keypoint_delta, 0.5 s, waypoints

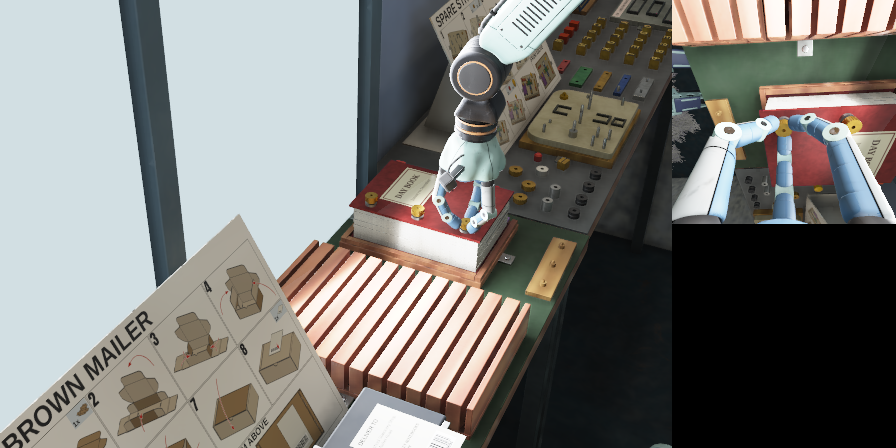R 200 795 1190, 0 100 1, -50 -1 87, 13, tips 0 -15 146, 13 7 146, -13 8 146. Base. Camera 894, 0 56 83, 100 0 0

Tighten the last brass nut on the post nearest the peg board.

R499499500478500510526500490t500514492i481490487m519488488
